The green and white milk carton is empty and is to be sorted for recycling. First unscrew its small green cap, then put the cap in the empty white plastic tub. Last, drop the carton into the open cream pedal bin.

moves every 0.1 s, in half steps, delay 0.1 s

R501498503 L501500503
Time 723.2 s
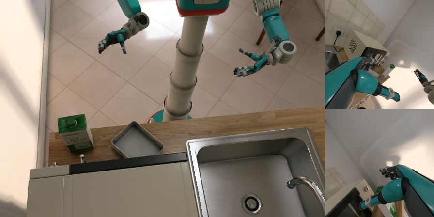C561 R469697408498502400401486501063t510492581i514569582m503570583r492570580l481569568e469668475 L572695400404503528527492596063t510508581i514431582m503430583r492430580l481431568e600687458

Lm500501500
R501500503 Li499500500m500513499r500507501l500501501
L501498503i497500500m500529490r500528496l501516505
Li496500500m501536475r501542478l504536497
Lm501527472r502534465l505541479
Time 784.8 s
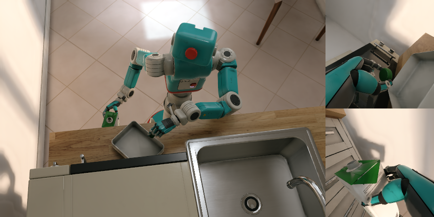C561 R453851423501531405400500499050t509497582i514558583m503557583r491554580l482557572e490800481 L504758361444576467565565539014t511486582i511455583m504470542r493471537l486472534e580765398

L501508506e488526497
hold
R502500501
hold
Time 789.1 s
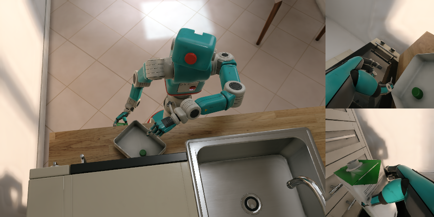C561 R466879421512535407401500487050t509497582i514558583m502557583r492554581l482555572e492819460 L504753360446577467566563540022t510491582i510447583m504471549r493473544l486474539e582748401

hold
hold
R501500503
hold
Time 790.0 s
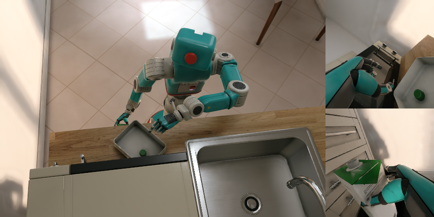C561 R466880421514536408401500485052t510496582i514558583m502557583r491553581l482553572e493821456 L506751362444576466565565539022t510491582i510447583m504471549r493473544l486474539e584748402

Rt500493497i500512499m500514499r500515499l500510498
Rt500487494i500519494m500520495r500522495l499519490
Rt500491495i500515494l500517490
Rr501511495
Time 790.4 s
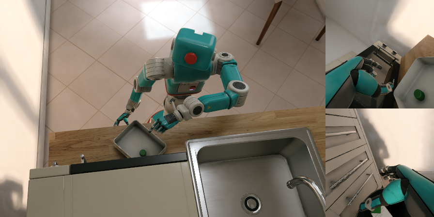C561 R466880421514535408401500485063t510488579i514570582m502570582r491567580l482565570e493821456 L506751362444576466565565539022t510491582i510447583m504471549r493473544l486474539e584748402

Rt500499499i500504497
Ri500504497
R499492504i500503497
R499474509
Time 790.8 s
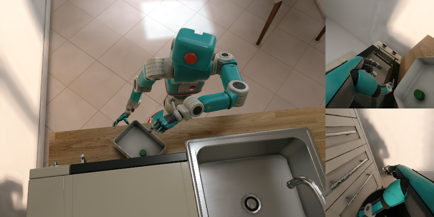C561 R466880421514536408401500485063t510484577i514576579m502579578r492578575l482576562e493821456 L506751362444576466565565539022t510491582i510447583m504471549r493473544l486474539e584748402

R499450516i500503498
R500424522
R499408523
R499404523
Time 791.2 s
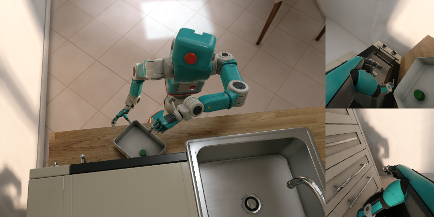C561 R466871424514536408401501486063t510483577i514577579m502579578r492578575l482576562e491812473 L505751362444576466565565539022t510491582i510447583m504471549r493473544l486474539e584748402

R499418521i500502498
R498440513i500502498
R500464507i500502498
R502484504
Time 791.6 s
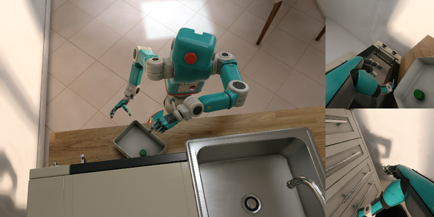C561 R465855428514536408401501486063t510483577i514577579m502579578r492578575l482576562e492800486 L506751362444576466565565539022t510491582i510447583m504471549r493473544l486474539e584748402

hold
hold
hold
hold
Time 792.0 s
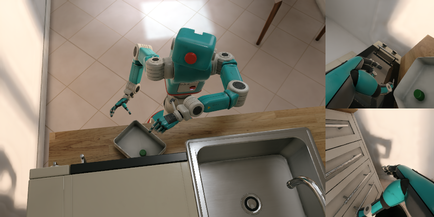C561 R465853428514536408401500486063t510483577i514577579m502579578r492578575l482576562e492798487 L506751362444576466565565539022t510491582i510447583m504471549r493473544l486474539e584748402

hold
hold
hold
hold
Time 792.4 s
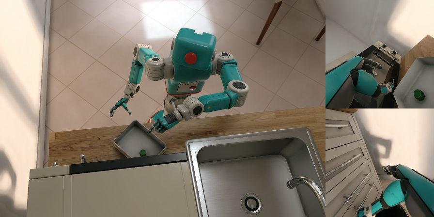C561 R465853428514536408401500485063t510483577i514577578m502579578r492578575l482576562e492798487 L506751362444576466565565539022t510491582i510447583m504471549r493473544l486474539e584748402

hold
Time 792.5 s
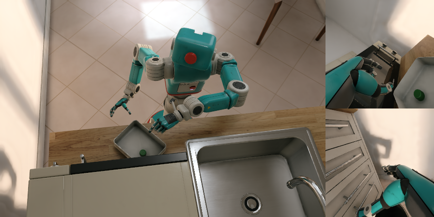C561 R465853428514536408401500485063t510483577i514578578m502579578r492578575l482576562e492798487 L506751362444576466565565539022t510491582i510447583m504471549r493473544l486474539e584748402

hold
hold
Ri500501499
Ri500501499
hold
Ri500502498
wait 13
Ri500501499
hold
hold
Ri501502498
done
